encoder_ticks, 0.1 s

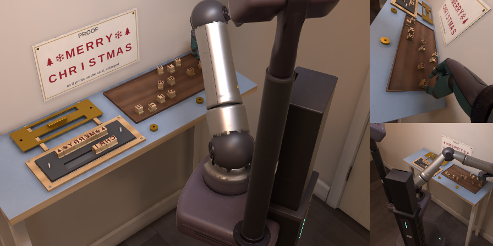R joints 52 50 -34 62 58 96 -126, 346 -464 55, 0 0 -100, 77 64 0, 13, tips 15 27 125, 15 66 126, 6 43 74, -10 40 66, -21 39 59. Torso joints 566. Base. Camera -205 874 1013, 31 -68 -66, -90 -43 2
2639,2621,1657,2757,2703,3139,618,13,15,27,125,15,66,126,6,43,74,-10,40,66,-21,39,59,566,0,0,2048

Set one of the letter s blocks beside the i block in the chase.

2640,2624,1658,2762,2703,3134,612,12,15,27,125,15,66,126,6,44,74,-10,40,66,-21,39,60,566,0,0,2048
